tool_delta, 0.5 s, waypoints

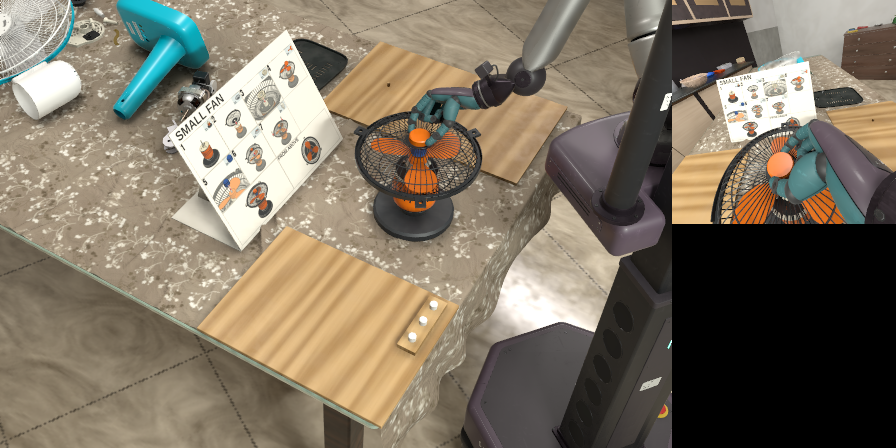R 167 1160 1316, -56 68 -48, -64 1 77, 23, tips 14 20 124, 15 72 125, 6 45 63, -10 43 56, -22 42 51. Base. Camera 1391, 0 74 68, 100 1 0

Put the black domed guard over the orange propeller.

R501500498500500500518t500488500i500512500m500499506r500499504l500498504 B500500500
